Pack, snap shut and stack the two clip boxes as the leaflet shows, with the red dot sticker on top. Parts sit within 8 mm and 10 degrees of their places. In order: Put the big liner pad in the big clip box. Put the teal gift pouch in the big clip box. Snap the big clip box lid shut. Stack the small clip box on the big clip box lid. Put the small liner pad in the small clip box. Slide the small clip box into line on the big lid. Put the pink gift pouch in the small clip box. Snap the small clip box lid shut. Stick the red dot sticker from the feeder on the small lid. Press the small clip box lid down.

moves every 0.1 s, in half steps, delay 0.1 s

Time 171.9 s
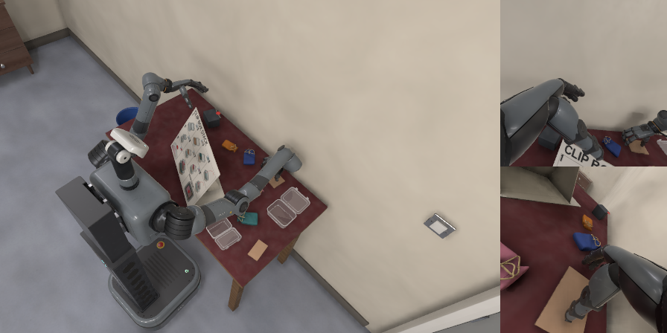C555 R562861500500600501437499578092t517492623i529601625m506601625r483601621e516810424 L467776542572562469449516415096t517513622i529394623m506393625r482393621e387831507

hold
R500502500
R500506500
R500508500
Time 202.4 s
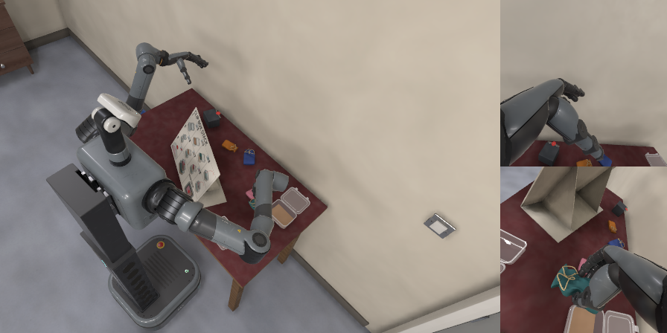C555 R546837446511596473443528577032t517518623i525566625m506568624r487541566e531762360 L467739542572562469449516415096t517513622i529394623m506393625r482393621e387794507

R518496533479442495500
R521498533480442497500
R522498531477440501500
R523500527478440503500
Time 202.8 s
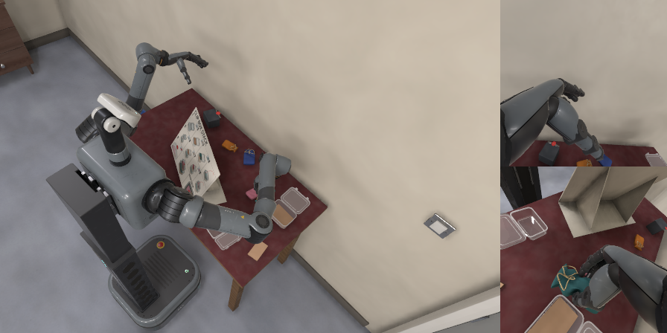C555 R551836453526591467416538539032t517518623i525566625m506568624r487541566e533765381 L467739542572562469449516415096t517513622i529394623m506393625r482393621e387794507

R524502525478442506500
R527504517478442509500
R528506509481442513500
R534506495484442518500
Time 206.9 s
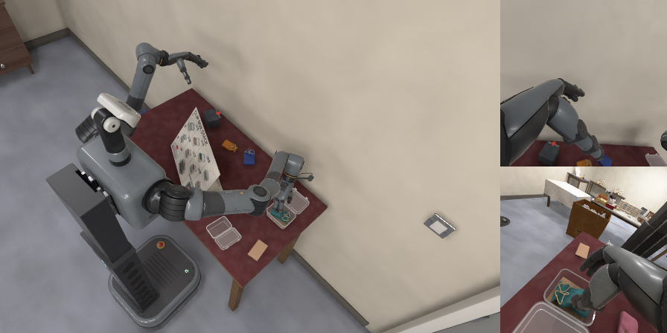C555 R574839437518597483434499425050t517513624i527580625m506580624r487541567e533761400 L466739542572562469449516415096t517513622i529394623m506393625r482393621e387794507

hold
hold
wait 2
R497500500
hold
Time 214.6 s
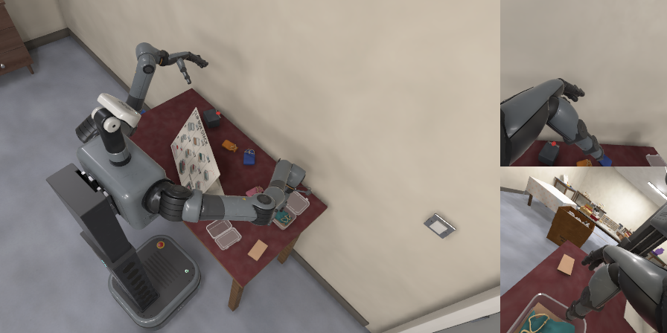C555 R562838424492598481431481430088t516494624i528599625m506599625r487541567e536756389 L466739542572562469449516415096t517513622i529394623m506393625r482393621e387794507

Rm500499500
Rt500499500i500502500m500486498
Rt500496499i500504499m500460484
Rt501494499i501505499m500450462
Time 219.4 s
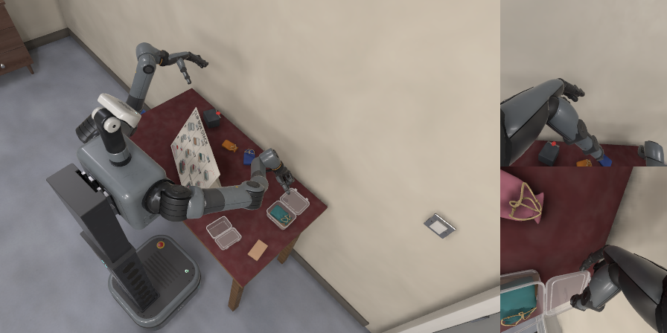C555 R584846466551549429533564569031t517513624i526579625m506544575r487540567e529765407 L467738542572562469449516415096t517513622i529394623m506393625r482393621e387794507

R490446490
R485448487
R485454479
R506470472503502502500
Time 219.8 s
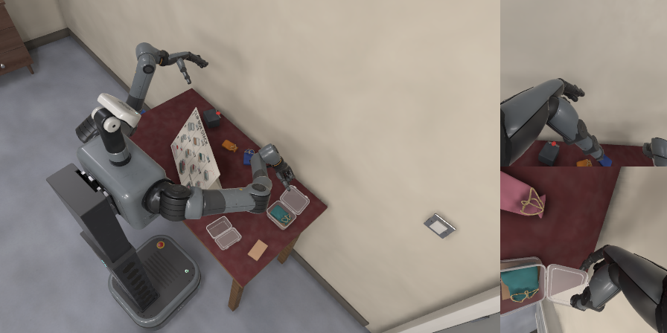C555 R581836463551549430533564569031t517513624i526579625m506544575r487540567e533759400 L466739542572562469449516415096t517513622i529394623m506393625r482393621e387794507

R531484468508502506500
R540494465507502508500
R539494464508502506500e510482470
R527486463510500507500
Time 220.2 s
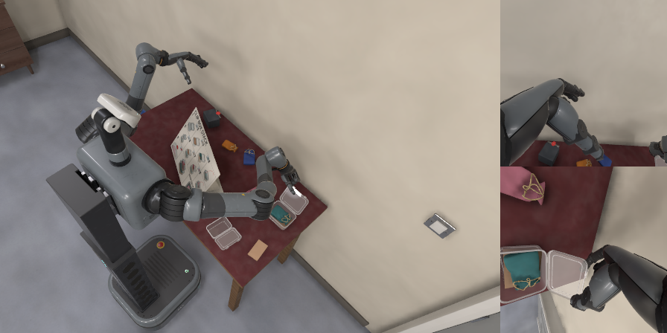C555 R588833456548555432531562572031t517513624i526579625m506544575r487540567e536755392 L467739542572562469449516415096t517513622i529394623m506393625r482393621e387794507

R509480464511500508500
R494476468511502508500
R485478474510502507500
R489486484
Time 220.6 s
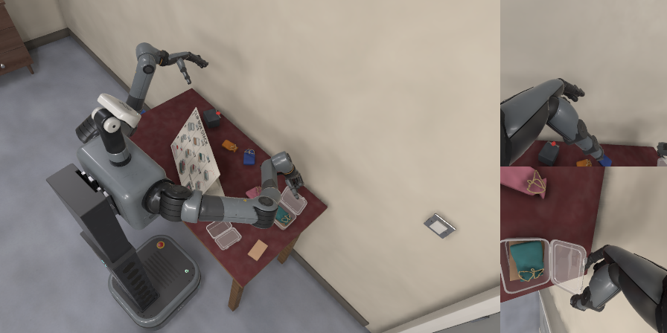C555 R588829450545563436528558577031t517513624i526579625m506544575r487540567e537751384 L467739542572562469449516415096t517513622i529394623m506393625r482393621e387794507

hold
R500500500
hold
R497498498502500501500
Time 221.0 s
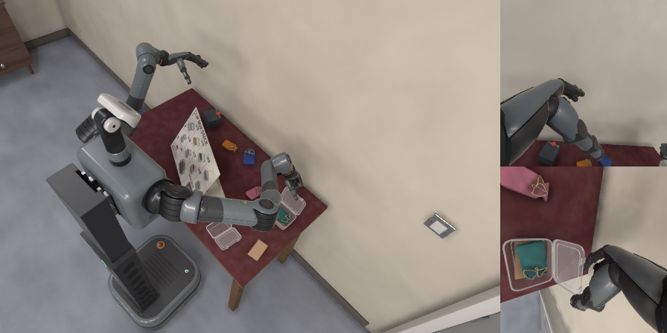C555 R587829448544564437528557577031t517513624i526579625m506544575r487540567e537750380 L467739542572562469449516415096t517513622i529394623m506393625r482393621e387794507

R486492485505500504500
R475488469508500509500
R470492463510502510500
R468498462511502508500
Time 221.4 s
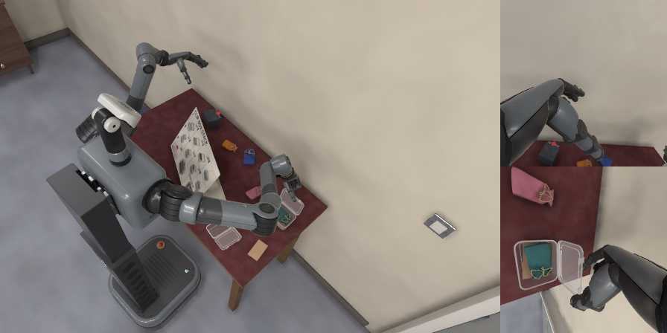C555 R583827443540569440526554580031t517513624i526579625m506544575r487540567e536747372 L466739542572562469449516415096t517513622i529394623m506393625r482393621e387794507

R467506463510502507500
R468512466507500508500
R469518467504500505500
R469522467
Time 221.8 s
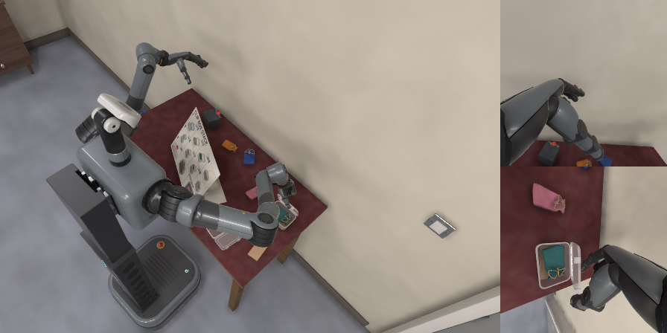C555 R576830436537574444524550583031t517513624i526579625m506544575r487540567e535744363 L467739542572562469449516415096t517513622i529394623m506393625r482393621e387794507

R470528470502500501500
R472530474
R475534474
R478536476
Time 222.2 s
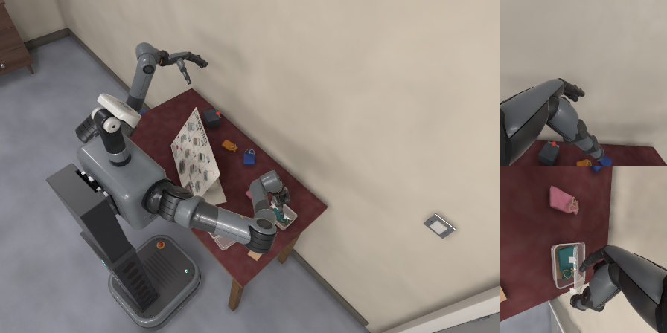C555 R570836430537575445523550583031t517513624i526579625m506544575r487540567e533744358 L466739542572562469449516415096t517513622i529394623m506393625r482393621e387794507

R480534483
R487532488
R492526491
R495520494
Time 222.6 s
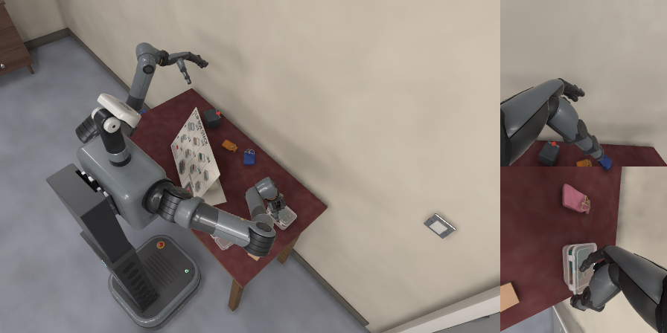C555 R566843426536575445523550583031t517513624i526579625m506544575r487540567e533747357 L466739542572562469449516415096t517513622i529394623m506393625r482393621e387794507

R496516495
R496516495e502500507
Re502500507
hold
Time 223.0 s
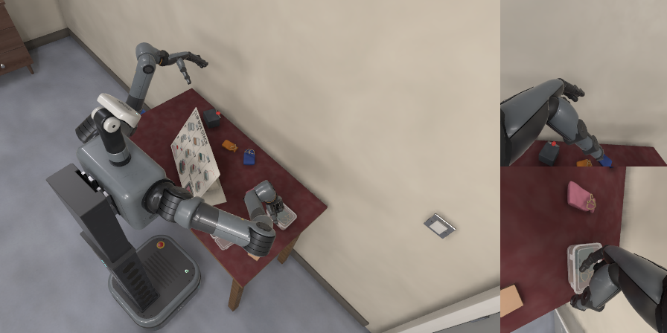C555 R566846426537575445524550583031t517513624i526579625m506544575r487540567e533747357 L466739542572562469449516415096t517513622i529394623m506393625r482393621e387794507

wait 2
R499502502
R500506500
R500510500
R498512499i500502500
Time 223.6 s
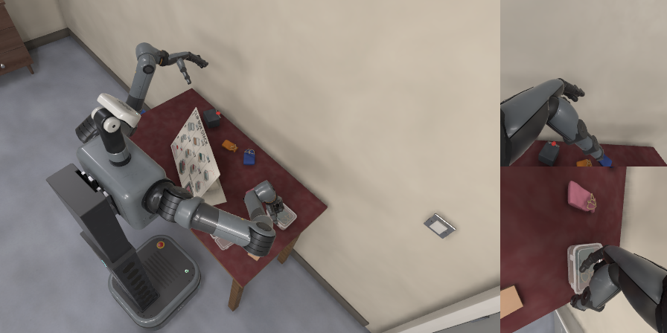C555 R566846426537575445523550584030t517513624i526577625m506544575r487540567e533748358 L466739542572562469449516415096t517513622i529394623m506393625r482393621e387794507

hold
Ri501505500
R499508494i501506500
Ri501507501
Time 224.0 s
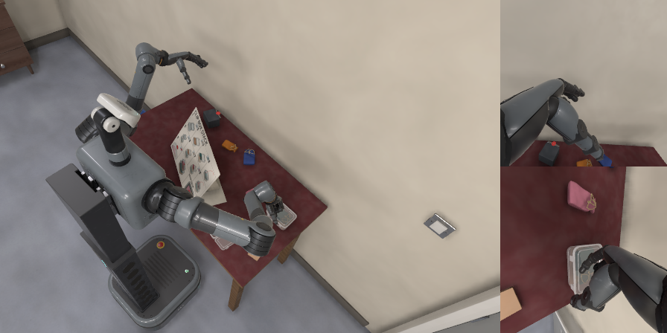C555 R566847426537575446524549584029t517513624i526575624m506544575r487540567e533748358 L466739542572562469449516415096t517513622i529394623m506393625r482393621e387794507

Ri501508501
Ri501509501
hold
R500500497i501510501
R500484497
R500466497i501510500
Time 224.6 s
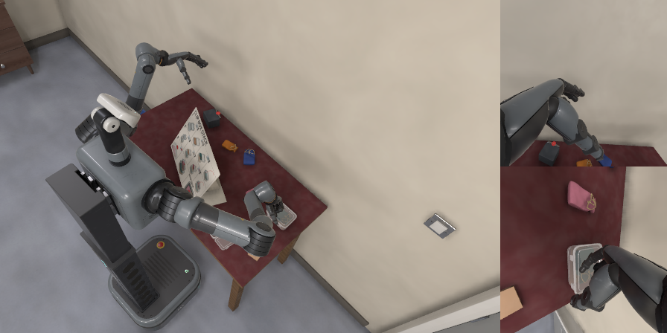C555 R566845426537575445523550584033t517513624i527582626m506544575r487540567e533747357 L466739542572562469449516415096t517513622i529394623m506393625r482393621e387794507

R500454500i500502500
R500456500i500496500
R500466500i500494500
R500478500
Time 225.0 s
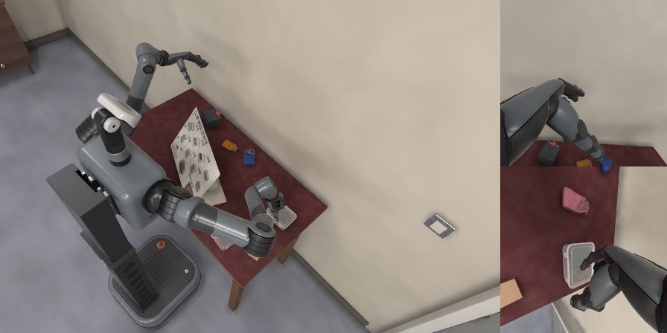C555 R565837426537575445523550584033t517513624i527582625m506544575r487540567e532742355 L466738542572562469449516415096t517513622i529394623m506393625r482393621e387794507

hold
Ri500499500
hold
hold
Rt500499500i500502500m500500501
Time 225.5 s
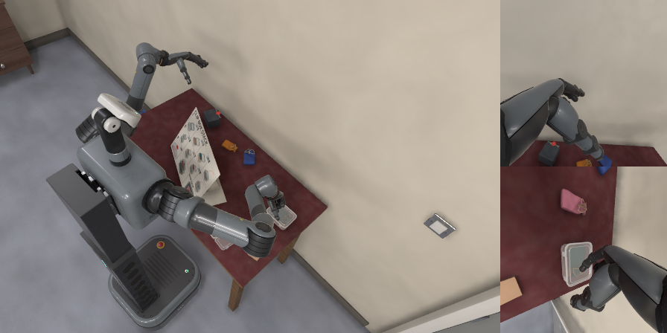C555 R566835426537575445523550583032t517513624i527580625m506544575r487540567e532742355 L466739542572562469449516415096t517513622i529394623m506393625r482393621e387794507

Rt499488500i501513498m500504512r500500505
Rt499469496i503533492m500527534r500509527
Rt500459488i504541485m500565536r497548546
Rt501466485i504534483m500578517r494575534
Rm500555499r494573509
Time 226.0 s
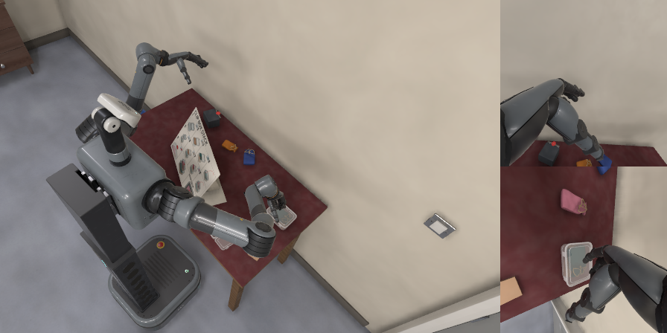C555 R566835426537575445523550583096t516478618i530617615m506588616r485567610e532742355 L467739542572562469449516415096t517513622i529394623m506393625r482393621e387794507

Rt500490491i501508494
Rm500510496
Ri500501500r499509494
R498496499501498498500t500505503i500498503m500499502r500500501
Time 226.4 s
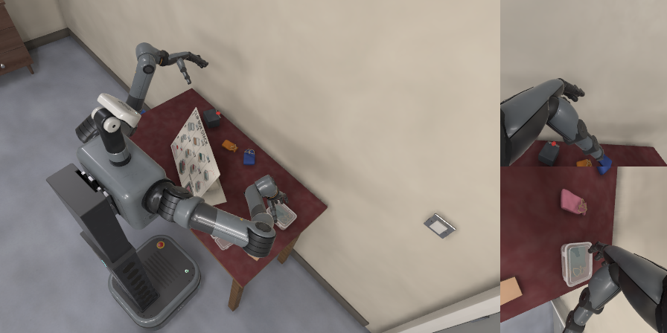C555 R566835426537575445523550583096t517464607i532630606m506629609r480625608e532742355 L466739542572562469449516415096t517513622i529394623m506393625r482393621e387794507

R492484494508488496500t500508508i499492508m500495505r500498503
R483468490516476495500i499489509m500494505
R475454484525462493500t500505505i499493505m500494504r500496504
R470448480529452491500m500499500r500495504
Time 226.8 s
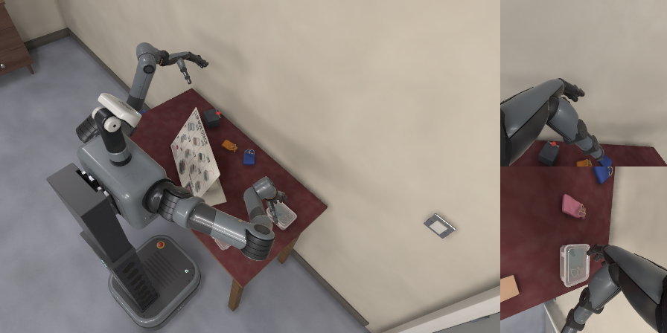C555 R564831425545578457514542590096t517471614i531621614m506625613r480624610e527734346 L467739543572562469449516415096t517513622i529394623m506393625r482393621e387794507

R466450482528450493500t500502501i500498501m500499500
R467458488524450498500t500499500i500499501m500498502r500498501
R470468490520452500500t500499499m500499500
R472476491517456500500t500501500i500499500m500499500
